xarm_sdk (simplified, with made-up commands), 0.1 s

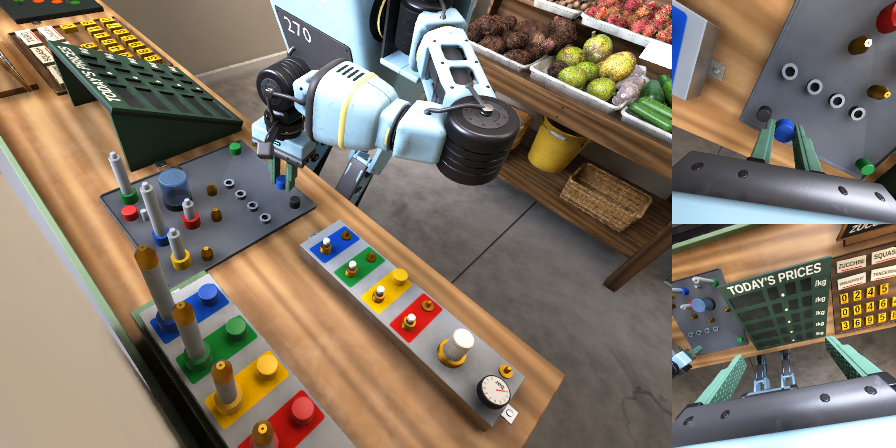R 438 -193 374, 0 0 -100, 0 -100 0, 110. L 370 223 56, 0 0 -100, 29 -96 0, 25. Base. Camera 739 676 575, -53 -43 -73, -72 68 12
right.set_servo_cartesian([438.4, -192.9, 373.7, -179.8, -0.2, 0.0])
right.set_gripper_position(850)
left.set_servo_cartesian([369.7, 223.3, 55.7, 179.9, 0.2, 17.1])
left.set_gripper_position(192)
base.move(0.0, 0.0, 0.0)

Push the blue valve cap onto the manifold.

right.set_servo_cartesian([438.3, -192.9, 373.9, -179.9, -0.2, 0.0])
left.set_servo_cartesian([365.3, 273.4, 63.7, 180.1, 0.2, 17.2])
left.set_gripper_position(121)
